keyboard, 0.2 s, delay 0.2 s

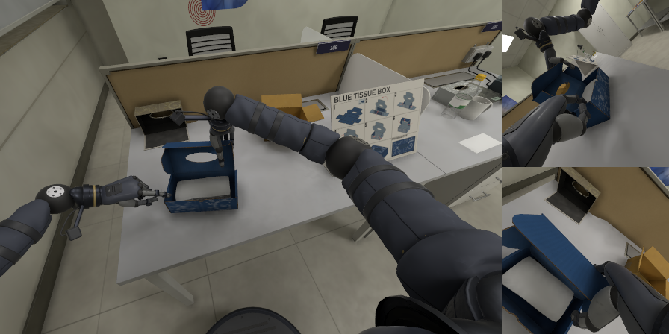R -98 458 456, 6 96 -28, -23 28 93, 60, tips 16 12 124, 21 88 125, 4 85 126, -13 85 121, -28 82 109. L -320 553 351, 32 90 29, -85 41 -34, 0, tips 33 -78 94, 29 -108 122, 5 -40 64, -10 -38 59, -22 -37 54. Base. Head -12 48. Camera 608, 0 74 67, 100 0 0

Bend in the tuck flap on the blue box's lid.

R> d1 f9 s5 i6 j2 x18
